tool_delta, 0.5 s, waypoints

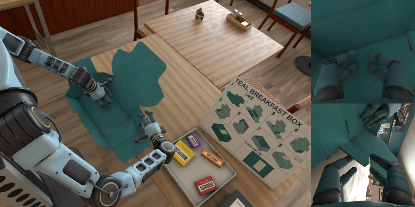R 40 839 538, -41 26 87, -12 -97 23, 31, tips 18 -24 131, 19 23 131, -19 23 131, -19 -23 131. L -140 873 651, 44 88 16, 35 0 -94, 30, tips 18 23 131, 19 -23 131, -19 -24 130, -19 23 130. Base. Camera 899, 9 80 59, 99 -11 0

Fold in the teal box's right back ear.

R578530543499513497499t500501499i500501500m500500500 L497499506500500500499t500501501i500500500m500501502r500500502
